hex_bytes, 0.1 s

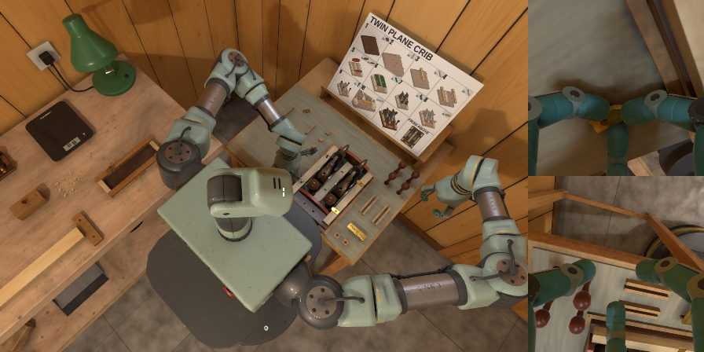R 537 1007 331, -1 100 0, -86 0 -51, 39, tips 0 -28 146, 24 14 147, -24 14 146. L 81 1136 496, 0 100 0, 72 0 -70, 13, tips 0 13 131, 14 -6 133, -13 -6 132. Base. Camera 1153, 0 92 39, 100 0 0

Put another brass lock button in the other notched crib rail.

800800800800800800B8B800800800800800800800800800801800829800800800FFF800800800800800800800800800800800800
